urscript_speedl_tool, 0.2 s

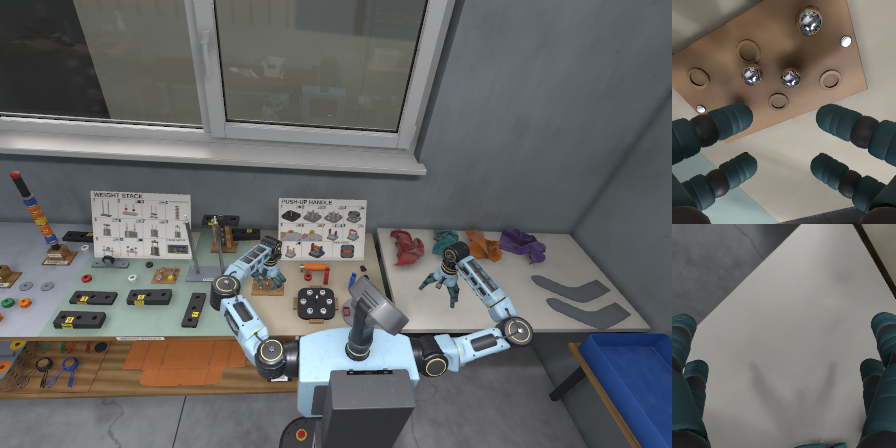R 507 1029 873, 0 100 -1, -81 1 59, 112, tips 19 -66 131, 19 66 131, -19 66 131, -19 -66 131. L -170 1195 990, -4 99 -11, 92 0 -38, 34, tips 19 25 110, 19 -25 110, -19 -25 110, -19 25 110. Base. Camera 1236, 7 64 77, 99 -10 0

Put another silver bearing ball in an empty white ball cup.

speedl(in_tool([0.000, 0.000, 0.000, 0.00, 0.00, 0.00]), a=5) # right
rq_move(0) # right
set_thumb([0.000, 0.000, 0.000]) # right
set_index([0.000, 0.000, 0.000]) # right
set_middle([0.000, 0.000, 0.000]) # right
set_ring([0.000, 0.000, 0.000]) # right
speedl(in_tool([-0.065, -0.094, 0.017, 0.13, -0.27, 0.67]), a=5) # left
rq_move(177) # left
set_thumb([0.000, 0.000, 0.000]) # left
set_index([0.000, 0.000, 0.000]) # left
set_middle([0.000, 0.000, 0.000]) # left
set_ring([0.000, 0.000, 0.000]) # left
set_base([0.000, 0.000, 0.00])
